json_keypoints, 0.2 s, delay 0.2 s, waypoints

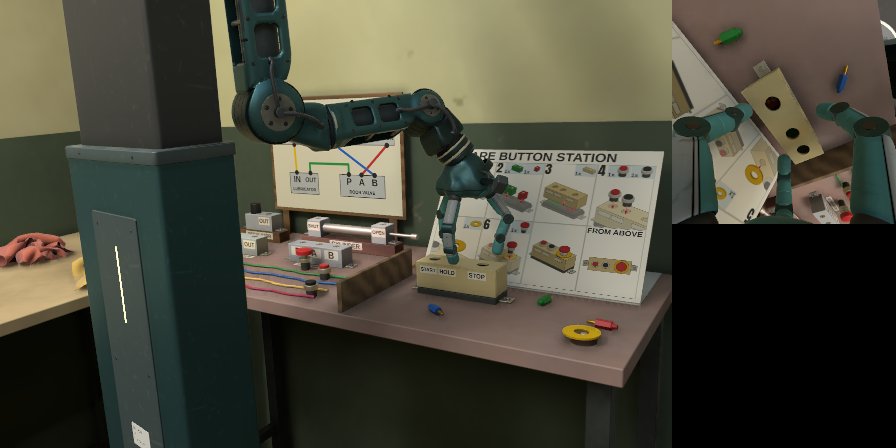R 375 -143 84, 0 0 -100, -64 77 0, 85, tips 0 -50 152, 44 25 153, -44 25 152. Base. Camera -522 -747 366, 68 70 -21, 71 -71 -6
{"arm": {"points": [374.8, -143.0, 204.0, 408.1, -183.7, 84.2, 341.3, -103.2, 83.9], "thumb": [0.0, -50.3, 152.2], "index": [43.8, 25.3, 152.6], "middle": [-44.2, 25.5, 152.0]}, "base": [0.0, 0.0, 0.000]}

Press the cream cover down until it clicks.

{"arm": {"points": [376.0, -142.5, 204.1, 392.9, -165.0, 84.0, 356.8, -121.5, 84.1], "thumb": [0.0, -2.8, 154.3], "index": [26.0, 15.1, 160.5], "middle": [-27.8, 16.3, 159.7]}, "base": [-0.3, 0.0, -0.001]}
